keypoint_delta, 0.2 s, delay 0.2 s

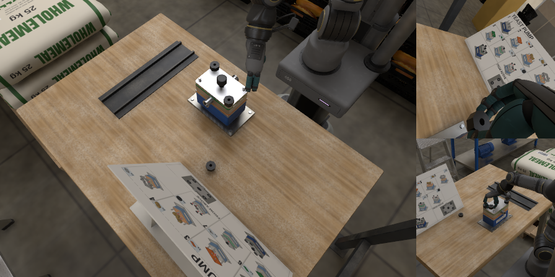R 106 577 450, 1 100 0, -28 0 -96, 23, tips 12 20 104, 20 56 105, 5 55 105. Base. Camera 1603, -2 90 44, 100 2 0

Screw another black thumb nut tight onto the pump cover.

R439498523485500489512500515t501514496i499494498m500493498
